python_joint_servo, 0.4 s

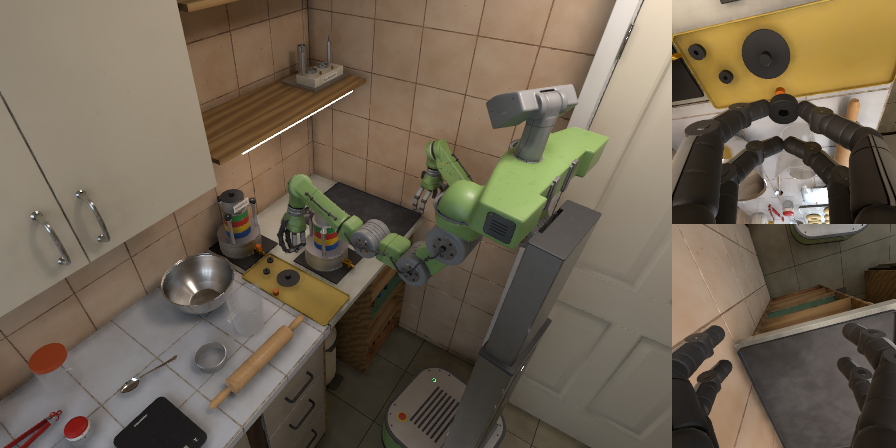R joints 15 -29 94 51 114 155 14, 442 -298 190, 0 0 -100, 8 100 0, 105, tips 19 -61 146, 18 61 146, -18 61 147, -18 -61 147. L joints 5 29 49 31 115 134 119, 632 303 201, 1 25 -97, -100 4 0, 21, tips 18 18 147, 18 -19 147, -18 -7 143, -18 7 143. Torso joints 835. Base. Camera -265 967 1221, 54 -55 -63, -71 -71 0
right.servo_j([0.258, -0.506, 1.632, 0.887, 1.984, 2.703, 0.236])
right.gripper.move(0.105)
right.move_thumb(0.019, -0.061, 0.146)
right.move_index(0.018, 0.061, 0.146)
right.move_middle(-0.018, 0.061, 0.147)
right.move_ring(-0.018, -0.061, 0.147)
left.servo_j([0.087, 0.500, 0.847, 0.545, 2.015, 2.344, 2.070])
left.gripper.move(0.021)
left.move_thumb(0.018, 0.018, 0.147)
left.move_index(0.018, -0.019, 0.147)
left.move_middle(-0.018, -0.007, 0.143)
left.move_ring(-0.018, 0.007, 0.143)
torso.move(0.835)
base.move(0.000, 0.000, 0.000)

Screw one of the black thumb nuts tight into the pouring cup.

right.servo_j([0.250, -0.498, 1.628, 0.882, 1.981, 2.704, 0.243])
right.gripper.move(0.106)
right.move_thumb(0.018, -0.061, 0.146)
right.move_index(0.018, 0.061, 0.147)
right.move_ring(-0.018, -0.062, 0.147)
left.servo_j([0.091, 0.511, 0.831, 0.543, 2.025, 2.334, 2.075])
left.gripper.move(0.006)
left.move_thumb(0.018, 0.011, 0.144)
left.move_index(0.018, -0.007, 0.143)
left.move_middle(-0.018, -0.008, 0.143)
left.move_ring(-0.018, 0.008, 0.143)
base.move(-0.022, -0.015, 0.001)
